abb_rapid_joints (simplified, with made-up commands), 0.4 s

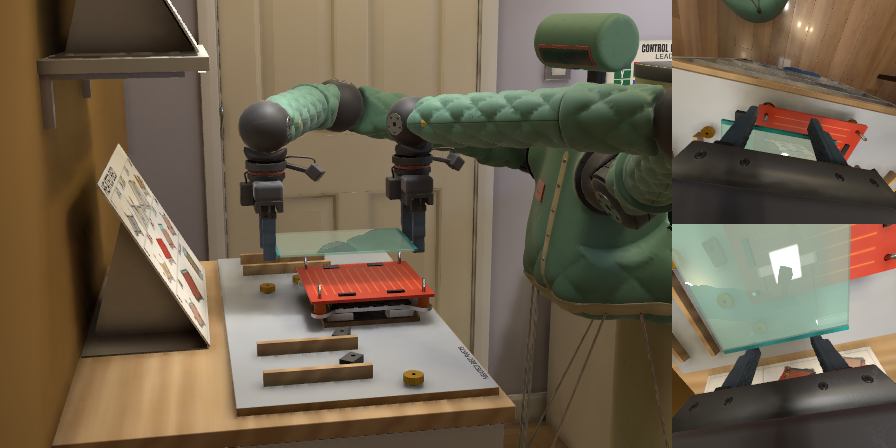R joints 105 -7 -94 66 -76 91 -108, 785 327 110, 1 -1 -100, -1 100 -1, 70. L joints -35 114 48 133 111 -85 59, 529 325 110, -1 1 -100, -1 100 1, 70. Torso joints 486. Base. Camera 871 1804 501, -13 -96 -23, -99 14 -1
T_ROB_R: MoveAbsJ [104.7,-6.9,-93.7,65.6,-75.7,91.3,-108.5], v10, fine, tool0;
T_ROB_R: g_MoveTo 69.5;
T_ROB_L: MoveAbsJ [-35.1,114.2,48.3,133.4,111.3,-84.8,59.3], v10, fine, tool0;
T_ROB_L: g_MoveTo 69.9;
Set_torso [485.8];
Set_base [0.0,0.0,0.0];

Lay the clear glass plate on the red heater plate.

T_ROB_R: MoveAbsJ [103.1,-12.3,-93.7,62.6,-75.7,89.8,-106.6], v200, fine, tool0;
T_ROB_R: g_MoveTo 69.4;
T_ROB_L: MoveAbsJ [-33.1,104.4,45.4,134.9,106.0,-89.4,55.1], v200, fine, tool0;
